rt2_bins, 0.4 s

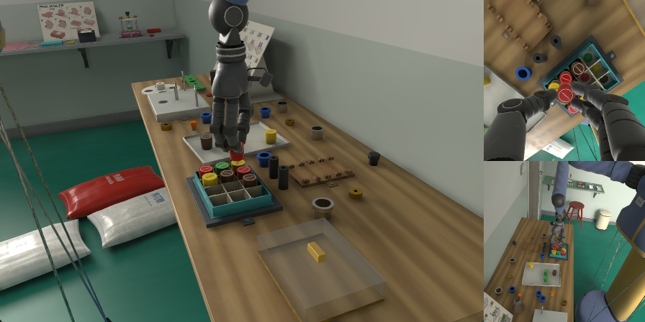R 539 -283 117, 1 0 -100, -88 -48 -1, 24, tips 0 -24 177, 15 22 179, -15 23 179. Camera 92 -931 460, 52 73 -45, 80 -59 -4

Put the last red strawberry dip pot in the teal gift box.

0 98 99 108 128 130 127 239 128 128 128 128 128 128 128 128 128
